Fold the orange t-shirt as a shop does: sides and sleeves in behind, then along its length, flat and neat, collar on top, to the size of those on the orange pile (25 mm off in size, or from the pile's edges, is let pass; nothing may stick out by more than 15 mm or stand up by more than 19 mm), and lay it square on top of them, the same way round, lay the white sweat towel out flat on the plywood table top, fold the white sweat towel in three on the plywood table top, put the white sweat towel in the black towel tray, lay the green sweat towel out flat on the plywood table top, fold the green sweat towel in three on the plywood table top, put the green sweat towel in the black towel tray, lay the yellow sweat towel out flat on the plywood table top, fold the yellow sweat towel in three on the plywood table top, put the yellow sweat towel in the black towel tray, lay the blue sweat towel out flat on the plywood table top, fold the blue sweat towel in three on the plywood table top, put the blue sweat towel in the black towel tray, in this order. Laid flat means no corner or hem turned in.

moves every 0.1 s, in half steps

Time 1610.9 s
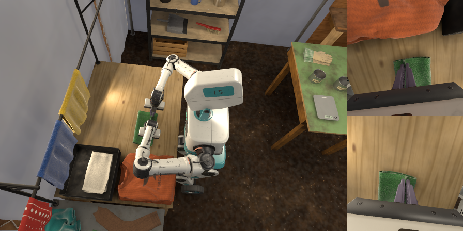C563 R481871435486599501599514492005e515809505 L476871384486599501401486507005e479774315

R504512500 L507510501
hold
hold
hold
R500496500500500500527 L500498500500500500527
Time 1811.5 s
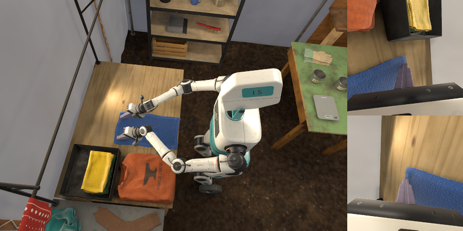C563 R427872428426567499567574496000e540829469 L426873389426567505433426505000e527821331

L499506503500500500500
hold
hold
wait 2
R500504500499500503500 L499504498
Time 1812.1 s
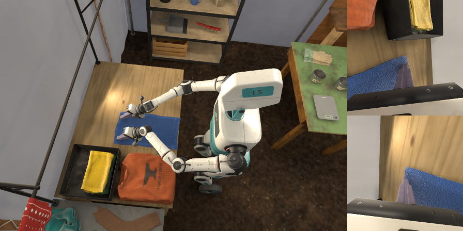C563 R427873428426567499567574495000e541829469 L426873389426567505433426505000e527821332

R498506501 L497508499502500499500
R496506500 L495506498
R491504499 L493506499
R487504501 L488506498
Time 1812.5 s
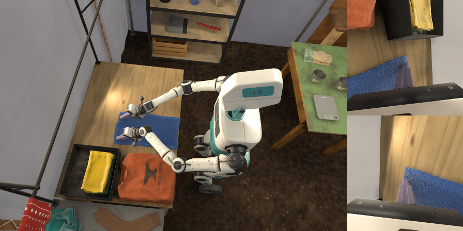C563 R426874428425566499566575495000e541829468 L425874389426567506433426505000e527821332

R486504502 L485506500
R484504502 L485506500
R483504500 L487506501e494486513
R487504499 L487506501e494482511
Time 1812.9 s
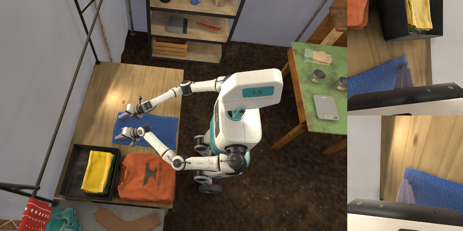C563 R423874428425566499566575495000e539828466 L422874389426567506433426505000e527819335

R487504501e488484498 L487506499e494486513
R488502503e487482501 L488506498e496492512
R491504504e491486499 L491506499
R494504500
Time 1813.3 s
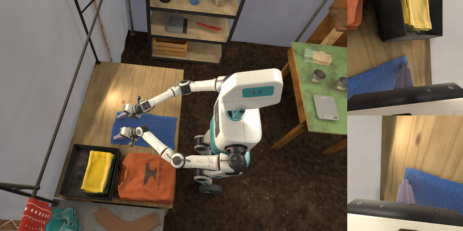C563 R421874428425566499566575495000e537825466 L420874389426567506433426505000e526816337

hold
hold
R502488499499500498500 L500492500
R508474499499500496500 L502476499
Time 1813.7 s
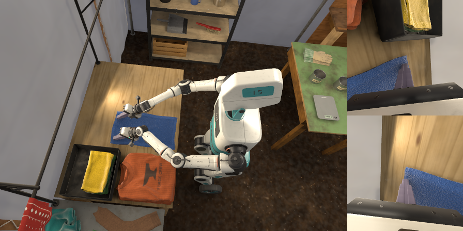C563 R421873428425566499566575495000e537824466 L420873389426567506433426505000e526816337

R514462498500500496500 L508464499499500498500
R523460497500500496510 L520460501499500496510
R532462498499500496507 L534464499499500496507
R540468499499500496508 L542468498500500496508
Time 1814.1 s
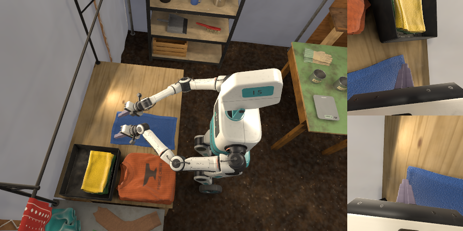C563 R426865428427569498569573495001e537823471 L424865389427568505432427505000e525814331

R547474498500500494500 L548474496500500494500
R550480497501500493500 L551480499499500492503
R555486497501500491500 L556486499499498492500
R559488498498500490500 L559488498501498491504
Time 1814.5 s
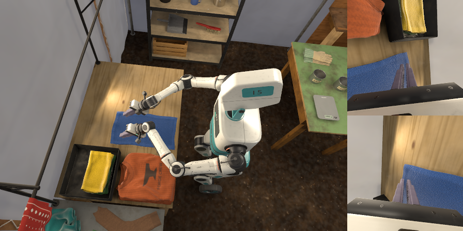C563 R437860427431572498572569495010e540823477 L435860389431572505428431505008e525815324

R566488497498500490500e513498532 L566488497500500489500
R570488498500500489509 L572490497497500488503e501496471
R575490498500500489500 L575492498497500488500
R576492497499500487503 L576492497500500489503
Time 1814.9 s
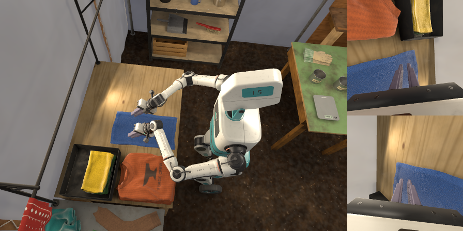C563 R452857427436577498577564494015e544823483 L450858388436577504423436506015e525815318

R578496496499500487500 L578496496499500487500
R578498496499500487505 L578498496498500486504
R578500496498500484500 L579500498498500484500
R578500496498500479504 L579502498498500479505
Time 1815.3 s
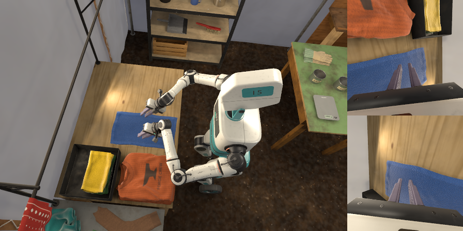C563 R469857426444582497582556494023e547825488 L468857387444583504418444506022e527816314

R578502495499500477500 L579504498499500477500
R576504497499500477504 L579504498497500477504
R576506497497500477500e505498507 L578504496498500479500
R576506497498500479503e505498507 L576504497498500479503
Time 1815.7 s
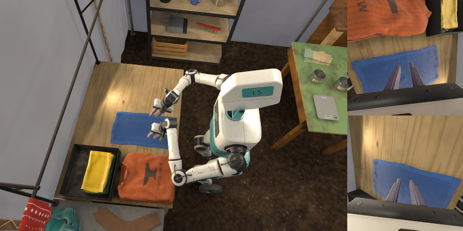C563 R486857426458590496590542493031e548825489 L485857387458590504410457507031e527818314

R574504496498500479500 L572506497498498479500
R569506496498500479500 L568508498498500479500e502506506
R564508498501500480500 L564508498499500481500e501504504
R562508499501500482503 L561508495499502481503
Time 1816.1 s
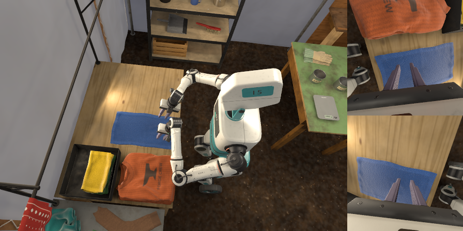C563 R502858425471596495596529493034e550826490 L500859386471596502405471507034e528820314

R558510500502500484500e502496506 L556510490500504483500
R553514504502502484500e502486514 L550514486498504486500
R549518508504502483500e501480519 L545518484498504486500
R546518507503500486500e501480519 L541518484500504485500
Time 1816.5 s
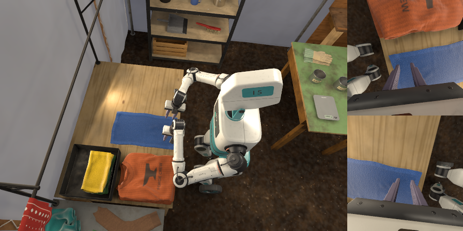C563 R513861426482598497598517493037e550824493 L511862384482598502402482510037e530823312

R542516507503500486500e504488516 L538518482501504487500e508504477
R535514507502500488500e504492511 L532516483500504489500e501490476
R521510504e504492509 L518510491e498488484
R507504501
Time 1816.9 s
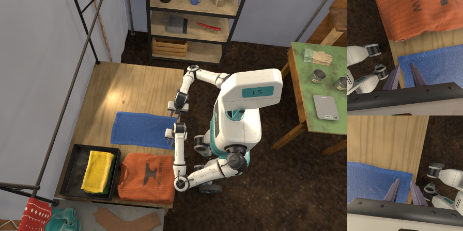C563 R521864427489599499599510493037e551821495 L518865380490599503401489512037e531822308

L500500500
hold
hold
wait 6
R503506501501500497500 L504506499499500498500
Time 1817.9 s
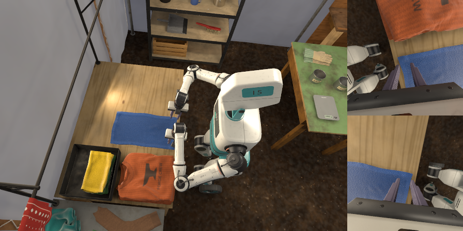C563 R521864427490599499599510493037e551821496 L518865380490599503401490512037e531822308

R506514500 L505512496
R506520500502502499500 L507518495497500499500
R506524500502502499500 L507520495497500499500
R504526500 L506522498
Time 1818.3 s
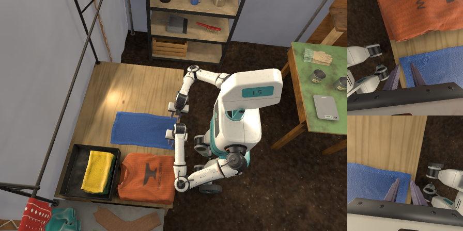C563 R522868428491600500599509492037e552823495 L519868380491600502401491513037e532824307

R504526500501500497500 L503526497499500498500
R503526501501500497500 L503526497499500496500
R503526501501500497500 L501524497
R503522501 L502522499499500498500
